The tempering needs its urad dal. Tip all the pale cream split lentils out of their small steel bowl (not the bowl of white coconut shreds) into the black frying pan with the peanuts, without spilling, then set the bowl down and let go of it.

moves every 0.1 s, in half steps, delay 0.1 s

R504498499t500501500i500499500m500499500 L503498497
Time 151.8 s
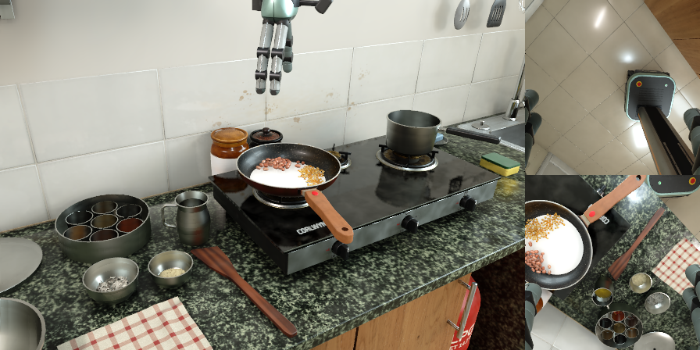C527 R508552438500600500475500403126t500425646i512574647m488574647e586476429 L461553234500600500525500597126t500575645i512426647m488426647e519455196

R501502499499500501500t500509500i500491500m500491500
R499508499499498504500t500512500i500488500m500488500
R493524496496496513500t500511500i500489500m500489500
R484544493493492521500t500503500i500501500m500501500
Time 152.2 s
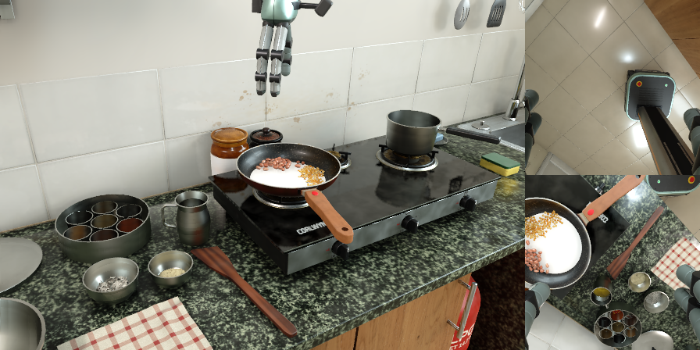C527 R508554438498600499476499403112t500435646i512563647m488563647e586477429 L460553234500600500525500597126t500575645i512426647m488426647e519455195

R479550493493490524500t500507502i500495501m500495501
R480546494494492520500t500498499i500497499m500497499
R484538493496496516500t500501499i500497499m500497499
R486536492496496516500t500500499i500501499m500501499 L500500497
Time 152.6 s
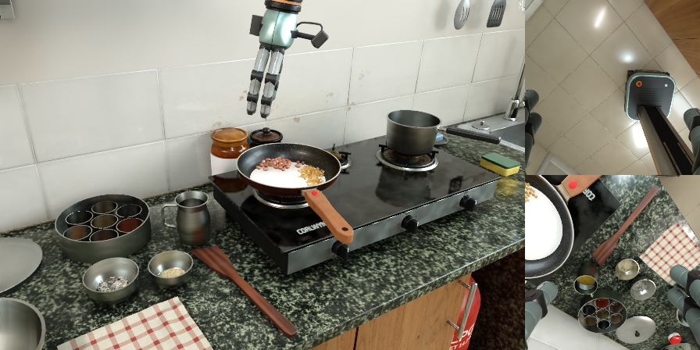C527 R502565437481598493483490402104t500438646i512559647m488559647e592498436 L461552234500600500525500597126t500575645i512426647m488426647e519455195

R479542490497494517500t500516501i500490501m500490501e514628508 Le496498507
R469558489499494521500t500501500i500498500m500498500e506592500
R465572488499494524500t500498499i500501500m500501500e504586496
R465568488499496521500m500504499
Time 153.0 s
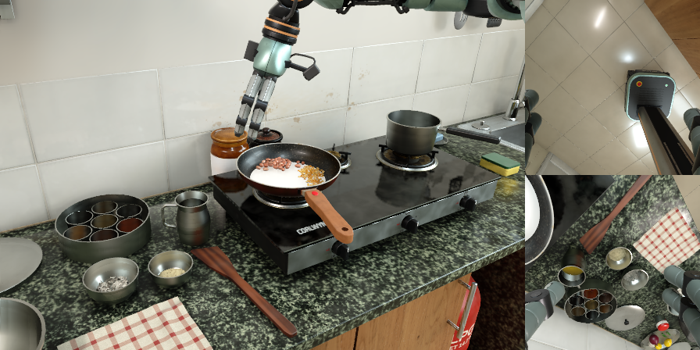C527 R495577435468594490489485402096t500443646i512556647m488556647e594520436 L460552234500600500525500597126t500575645i512426647m488426647e519455196

R465564488500496520500
R462568488502498518500i500501500m500501500
R457576486503500517500
R455578483504500516500
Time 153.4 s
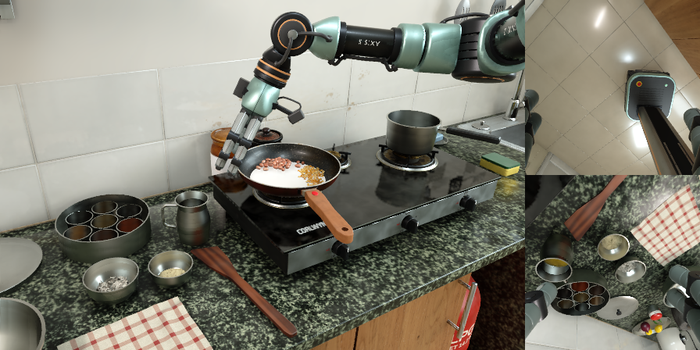C527 R487591433457589489493484402102t500440645i512559647m488559647e592540432 L460553234500600500525500597126t500575645i512426647m488426647e519455196

R455580483507500513500
R453580482509502511500
R453578482509504508500
R453580482510504507500
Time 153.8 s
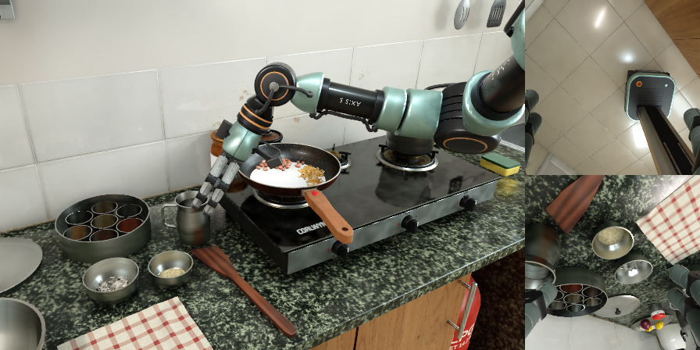C527 R475610429448585494493488401102t500440645i512559647m488559647e583569414 L460553234500600500525500597126t500575645i512426647m488426647e519455196

R455578483513502504500
R457574483513502501500
R460566486513502501500
R472546489511502500500
